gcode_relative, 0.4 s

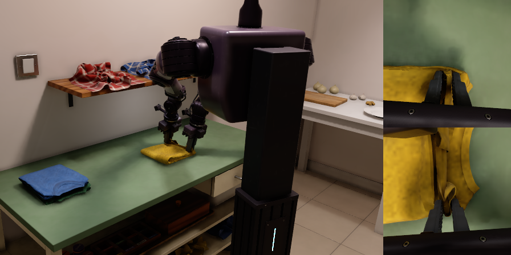R 516 -58 815, 20 11 -97, 34 -94 -3, 14. L 653 -8 814, 32 -5 -95, 31 -94 16, 15. Base. Camera -940 717 1492, 83 -44 -33, -46 -89 4

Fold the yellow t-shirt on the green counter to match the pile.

T1 G91 G1 X1.1 Y-3.3 Z-0.1 A0.0 B0.1 C0.0 S17.8
T2 G91 G1 X0.4 Y-3.5 Z0.6 A-0.4 B-0.2 C0.0 S20.0
